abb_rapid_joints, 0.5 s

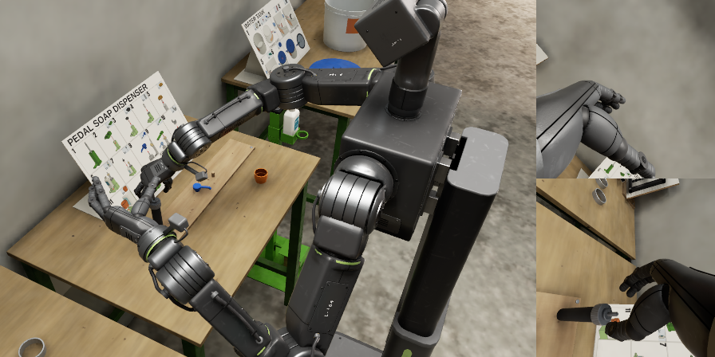R joints 76 4 -93 70 49 -49 17, 600 111 1032, 28 -19 -94, 54 84 0, 45, tips 13 11 105, 20 68 106, 5 68 106, -9 34 55, -18 33 50. L joints -2 31 48 130 85 -54 70, 429 368 1350, 55 -82 16, -83 -56 -6, 81, tips 13 10 103, 18 -89 104, 3 -89 105, -11 -90 102, -24 -88 86. Torso joints 868. Base. Camera -56 835 1934, 31 -68 -67, -90 -44 3
T_ROB_R: MoveAbsJ [76.3,3.6,-93.5,69.8,48.8,-49.4,16.9], vmax, fine, tool0;
T_ROB_R: g_MoveTo 44.5;
T_ROB_R: Set_thumb [12.5,11.1,104.7];
T_ROB_R: Set_index [19.8,68.2,105.7];
T_ROB_R: Set_middle [5.4,68.4,105.6];
T_ROB_R: Set_ring [-8.7,34.2,55.1];
T_ROB_R: Set_little [-18.0,32.9,49.9];
T_ROB_L: MoveAbsJ [-1.7,31.2,47.6,130.2,85.2,-53.5,69.7], vmax, fine, tool0;
T_ROB_L: g_MoveTo 80.6;
T_ROB_L: Set_thumb [12.6,10.3,103.3];
T_ROB_L: Set_index [17.8,-89.0,104.3];
T_ROB_L: Set_middle [3.3,-89.5,105.3];
T_ROB_L: Set_ring [-10.6,-90.1,102.1];
T_ROB_L: Set_little [-23.7,-87.9,85.7];
Set_torso [868.0];
Set_base [0.0,0.0,0.0];

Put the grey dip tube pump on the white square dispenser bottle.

T_ROB_R: MoveAbsJ [71.7,1.9,-94.5,61.5,47.7,-43.1,13.1], vmax, fine, tool0;
T_ROB_R: g_MoveTo 45.9;
T_ROB_R: Set_thumb [12.6,10.2,104.7];
T_ROB_R: Set_index [19.8,68.4,105.9];
T_ROB_R: Set_middle [5.4,69.1,105.6];
T_ROB_R: Set_ring [-8.8,33.9,54.3];
T_ROB_R: Set_little [-17.7,32.9,49.9];
Set_base [0.1,0.0,0.0];
